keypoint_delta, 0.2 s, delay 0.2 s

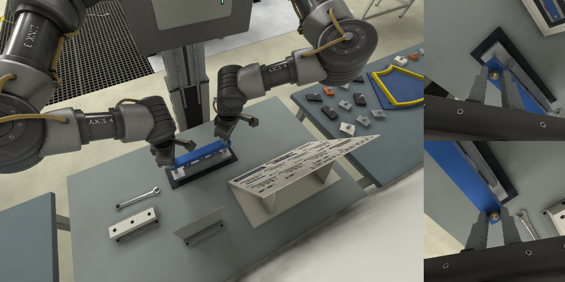R -150 610 297, 0 100 0, 6 0 -100, 21. L 48 611 392, 0 100 0, -48 0 -88, 21. Base. Camera 741, -1 85 53, 100 1 0

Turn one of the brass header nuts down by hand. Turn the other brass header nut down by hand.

R499500499468500482534501522 L500500501538500500460500501
